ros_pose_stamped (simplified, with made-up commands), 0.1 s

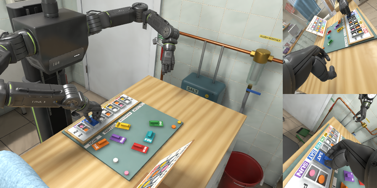R 381 -99 48, -2 2 -100, 7 100 1, 7, tips 12 28 104, 20 47 105, 5 48 105, -9 35 47, -18 35 43. L 469 315 131, 0 0 -100, -50 87 0, 10, tips 15 -24 91, 15 -55 92, 5 -36 62, -8 -34 55, -18 -33 50. Base. Camera 967 -589 699, -47 68 -57, 80 60 5
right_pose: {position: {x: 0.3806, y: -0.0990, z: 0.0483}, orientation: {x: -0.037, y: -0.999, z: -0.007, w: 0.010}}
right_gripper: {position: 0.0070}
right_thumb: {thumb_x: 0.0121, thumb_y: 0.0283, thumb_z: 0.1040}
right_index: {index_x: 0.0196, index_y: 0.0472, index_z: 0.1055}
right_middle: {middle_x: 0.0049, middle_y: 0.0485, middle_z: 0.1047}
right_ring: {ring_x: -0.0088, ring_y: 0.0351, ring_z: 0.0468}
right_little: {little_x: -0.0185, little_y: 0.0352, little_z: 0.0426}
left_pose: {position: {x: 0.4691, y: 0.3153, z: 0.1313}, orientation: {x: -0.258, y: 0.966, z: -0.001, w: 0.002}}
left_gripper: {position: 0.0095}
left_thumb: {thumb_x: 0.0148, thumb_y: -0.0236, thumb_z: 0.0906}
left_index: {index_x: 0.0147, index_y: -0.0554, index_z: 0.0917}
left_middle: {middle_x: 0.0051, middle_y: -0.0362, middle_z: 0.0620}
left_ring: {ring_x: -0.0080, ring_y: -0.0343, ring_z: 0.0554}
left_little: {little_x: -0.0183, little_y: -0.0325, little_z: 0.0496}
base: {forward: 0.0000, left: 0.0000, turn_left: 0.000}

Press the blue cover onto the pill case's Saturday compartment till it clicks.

right_pose: {position: {x: 0.3804, y: -0.0989, z: 0.0477}, orientation: {x: -0.037, y: -0.999, z: -0.007, w: 0.009}}
right_gripper: {position: 0.0000}
right_thumb: {thumb_x: 0.0130, thumb_y: 0.0372, thumb_z: 0.1010}
right_index: {index_x: 0.0185, index_y: 0.0421, index_z: 0.1035}
right_middle: {middle_x: 0.0049, middle_y: 0.0444, middle_z: 0.1027}
right_ring: {ring_x: -0.0090, ring_y: 0.0353, ring_z: 0.0466}
right_little: {little_x: -0.0181, little_y: 0.0353, little_z: 0.0425}
left_thumb: {thumb_x: 0.0149, thumb_y: -0.0231, thumb_z: 0.0907}
left_index: {index_x: 0.0152, index_y: -0.0547, index_z: 0.0916}
left_middle: {middle_x: 0.0052, middle_y: -0.0363, middle_z: 0.0616}
left_ring: {ring_x: -0.0080, ring_y: -0.0344, ring_z: 0.0549}
left_little: {little_x: -0.0182, little_y: -0.0325, little_z: 0.0497}
base: {forward: -0.0001, left: 0.0000, turn_left: 0.000}
